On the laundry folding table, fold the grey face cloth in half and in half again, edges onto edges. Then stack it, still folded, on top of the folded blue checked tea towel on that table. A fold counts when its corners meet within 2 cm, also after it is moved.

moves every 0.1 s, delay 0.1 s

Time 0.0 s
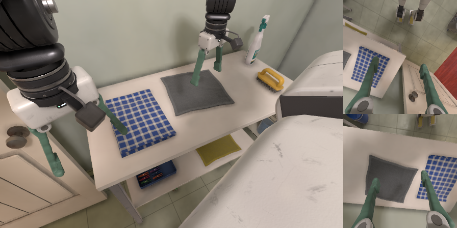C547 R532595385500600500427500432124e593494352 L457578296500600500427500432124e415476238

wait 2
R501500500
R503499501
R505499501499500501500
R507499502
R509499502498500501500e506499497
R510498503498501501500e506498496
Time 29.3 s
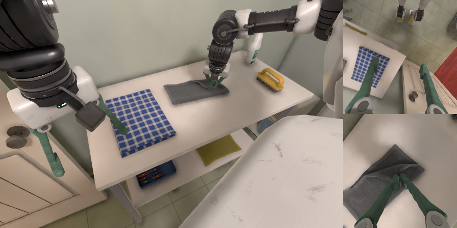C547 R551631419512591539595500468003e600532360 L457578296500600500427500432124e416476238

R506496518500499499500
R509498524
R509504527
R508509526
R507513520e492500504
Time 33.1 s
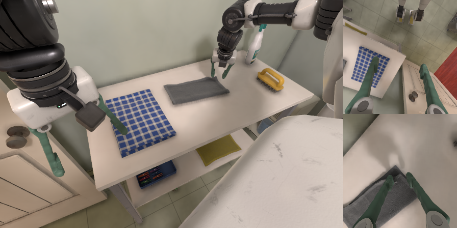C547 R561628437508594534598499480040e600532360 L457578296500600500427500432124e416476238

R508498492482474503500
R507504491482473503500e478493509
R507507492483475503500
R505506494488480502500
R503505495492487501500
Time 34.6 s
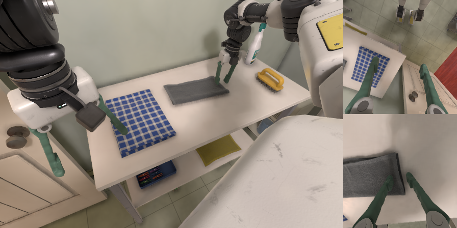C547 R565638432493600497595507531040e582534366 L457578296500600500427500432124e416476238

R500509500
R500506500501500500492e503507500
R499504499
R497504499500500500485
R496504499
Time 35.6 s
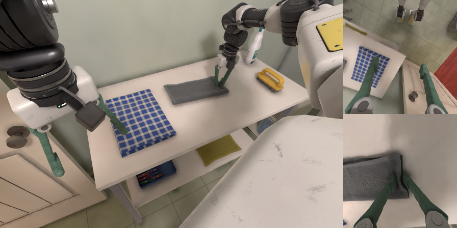C547 R562641432493600498595508531011e583537366 L457578296500600500427500432124e416476238

R498504499500500499495
R498504499
hold
hold
hold
R498501499500500499500
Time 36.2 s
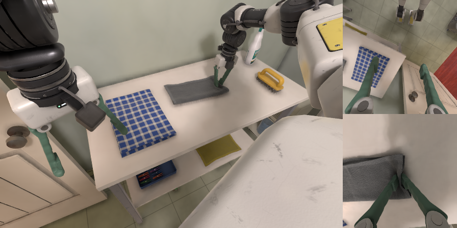C547 R561641431493600498595507531005e583537366 L457578296500600500427500432124e416476238

R497497499500500497500
R495491499501500495500
R493484498502500493500
R492481497502500493500
R492481497502500493500
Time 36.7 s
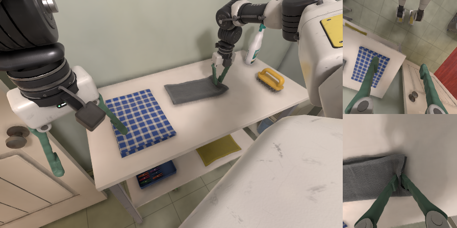C547 R559636430501600500595499531005e582534366 L457578296500600500427500432124e416476238

R495486498502500494500
R497491499501500496500
R498496499500500498500
hold
hold
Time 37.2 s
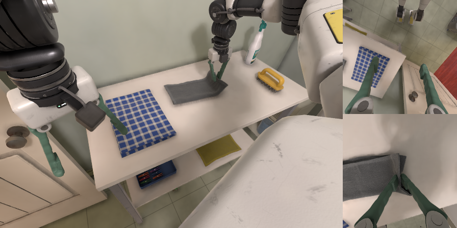C547 R556630429508600502595491531005e580530366 L457578296500600500427500432124e416476238

hold
R497495499501500498500
R492489497502500495500
R484479495503500490500
R477473493504500487500e470479503
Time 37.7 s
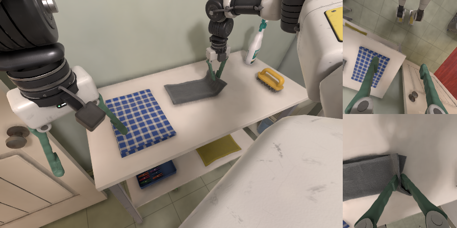C547 R554627428513599504594486530005e579529366 L457578296500600500427500432124e415476238

R469472490504500486500e460474502
R465474489504500487500e452475500
R462480488503500489500e449480498
R459486487502500492500e449483495
R457493486501500494500e450488493
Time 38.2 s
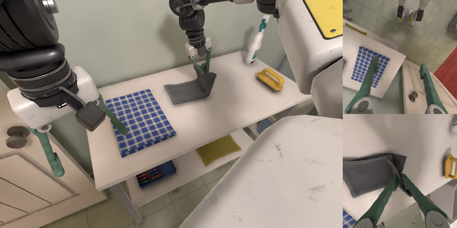C547 R536614423534593512589464529005e558517367 L457578296500600500427500432124e416476238

R456498485501500496500e454496493
R456505486e458503493
R458514486
R463522488
R467528490
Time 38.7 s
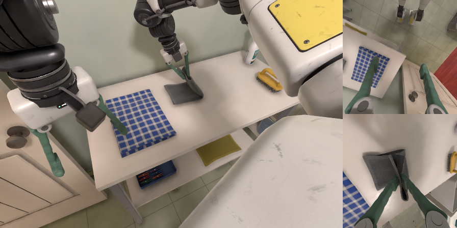C547 R513617415539591513587459528004e534517363 L457578296500600500427500432124e416476238

R474531492
R481531494
R488526496
R493521498
R497514499
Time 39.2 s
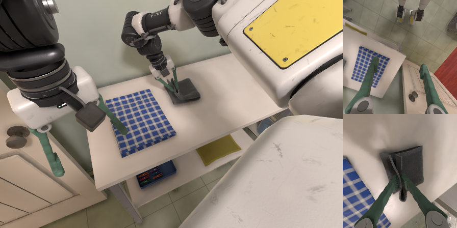C547 R502632412539591512587459528004e521528360 L457578296500600500427500432124e416476238

R499509500
R499504500
hold
R500500500
hold
R500500501500500500510
R499500500500500500503
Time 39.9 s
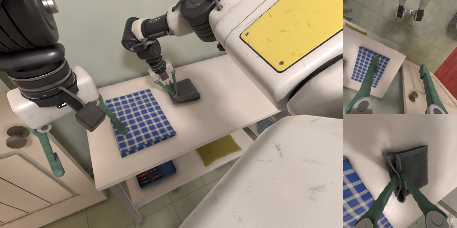C547 R502635412539591513587459528004e520532360 L457578296500600500427500432124e416476238

R499499499500500500514
R497498499
R496498499500500500525
R494496498
R492494497500500500514
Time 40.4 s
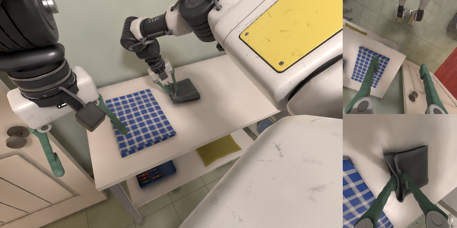C547 R500635411539591513587459528020e519531360 L457578296500600500427500432124e416476238

R490488497
R491483497
R495478498
R503477501499500501506
R515482506498500506500
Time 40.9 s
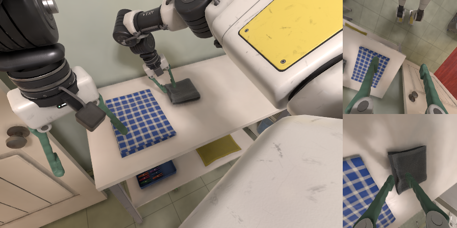C547 R496628410538591513587459528034e517527358 L457578296500600500427500432124e416476238

R526491510496501512507e557479519
R534500514494501516500e569483519
R538507514494500518500e574492514
R539509515494500519500e578502511
R541510515493500521500e576510505
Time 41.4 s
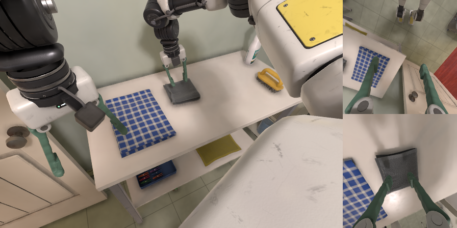C547 R510624415518598506593481530047e545518366 L457578296500600500427500432124e415476238

R538508516493500520500e566516501 Le499500501
R530508512495500515500e546520500
R519506507497500509500e527517500
R506500504e511505500
hold
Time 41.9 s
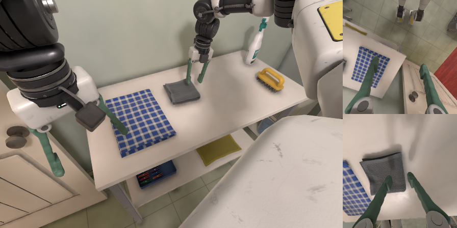C547 R527628422488599496594513531047e574526367 L457578296500600500426500432124e415476238

R499499499
hold
R501503500
R500508500
R499514500
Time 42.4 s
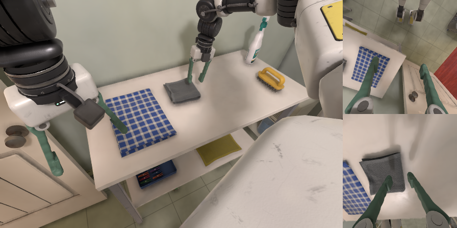C547 R528627422488599495594513531047e575525367 L458577296500600500427500432124e416475238

R499520500e502516501
R500522500501501501500e502517501 Le500500499
R501518500
R499511502
R501512498
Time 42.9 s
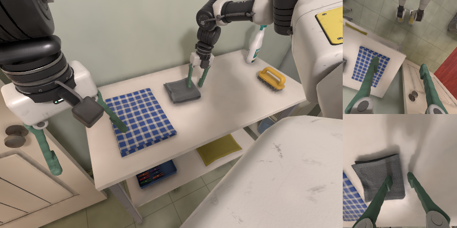C547 R527635422487599496594514530047e575531367 L457576296500600500427500432124e416475237

R499505500500500500492
R497503499
R495503498500500499483
R496503498500500499500
R496503498500500499490
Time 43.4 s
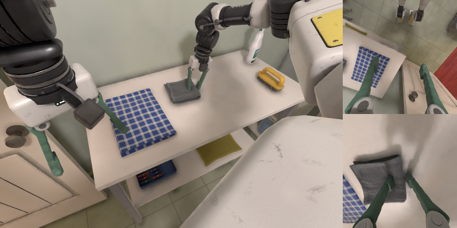C547 R526638422487599496594514530031e574533368 L458576296500600500427500432124e416475238

R496503498500500499490
R496503498500500499490
R496503498500500500490
R497503499
R498503499
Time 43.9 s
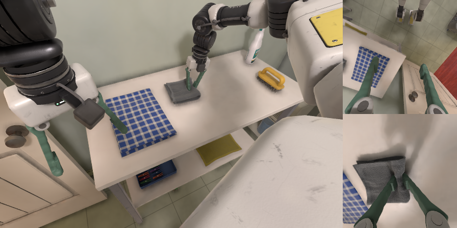C547 R524638421487599496594514530013e573533368 L458576296500600500427500432124e416475238

hold
hold
R500503500500500499494
R500503500500500499494
R500503500500500499495
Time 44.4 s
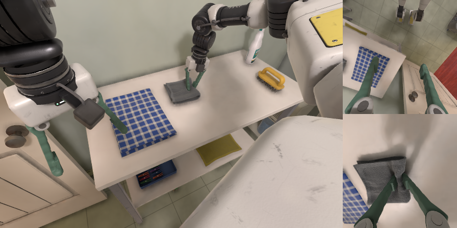C547 R523638421487599496594514530010e573533368 L458576296500600500427500432124e416475238

R501503500499500500495
R501503500499500500495
R501503500500500499500
hold
hold
